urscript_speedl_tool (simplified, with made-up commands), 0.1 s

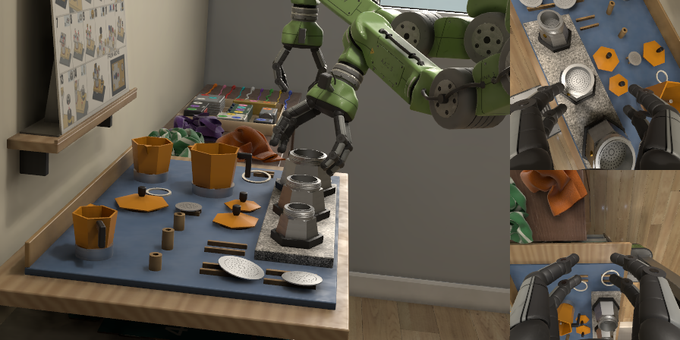R 122 309 1874, 0 100 -1, 100 0 -9, 45, tips 19 -30 147, 18 31 146, -18 30 147, -18 -30 146. L 120 369 1481, -41 85 -33, -82 -19 54, 94, tips 18 57 147, 18 -53 147, -18 -53 147, -18 54 147. Base. Camera 1329, 2 26 96, 100 -8 0

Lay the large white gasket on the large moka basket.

right: speedl(in_tool([0.000, 0.000, 0.000, 0.00, 0.00, 0.00]), a=5)
right: rq_move(164)
right: set_thumb([0.000, 0.000, 0.000])
right: set_index([0.000, 0.000, 0.000])
right: set_middle([0.000, 0.000, 0.000])
right: set_ring([0.000, 0.000, 0.000])
left: speedl(in_tool([-0.114, 0.064, -0.045, 0.11, -0.45, -0.45]), a=5)
left: rq_move(98)
left: set_thumb([0.000, -0.033, 0.002])
left: set_index([0.000, 0.036, -0.028])
left: set_middle([0.000, 0.025, -0.038])
left: set_ring([0.000, -0.023, -0.008])
set_base([0.000, 0.000, 0.00])
